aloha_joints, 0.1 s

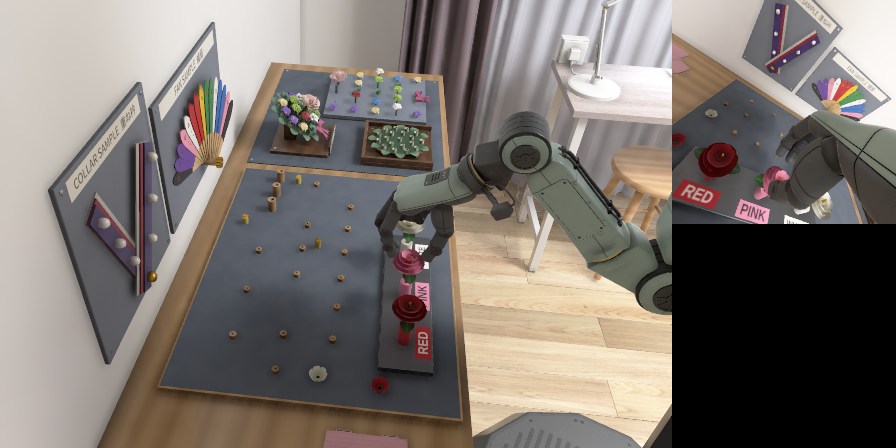R joints -20 -6 141 -4 -95 4, 452 144 153, 5 1 -100, 97 25 6, 38, tips 19 27 149, 31 84 150, 8 85 150, -13 48 79. Torso joints 637. Base. Camera 204 868 809, 37 -68 -63, -86 -50 4
[-0.357, -0.112, 2.461, -0.069, -1.651, 0.076, 0.33, 0.019, 0.027, 0.149, 0.031, 0.084, 0.150, 0.008, 0.085, 0.150, -0.013, 0.048, 0.079, 0.637, 0.000, 0.000, 0.000]

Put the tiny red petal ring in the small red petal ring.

[-0.492, -0.069, 2.456, -0.108, -1.700, 0.122, 0.33, 0.019, 0.027, 0.149, 0.031, 0.084, 0.150, 0.008, 0.086, 0.150, -0.013, 0.048, 0.080, 0.637, 0.000, 0.000, 0.000]
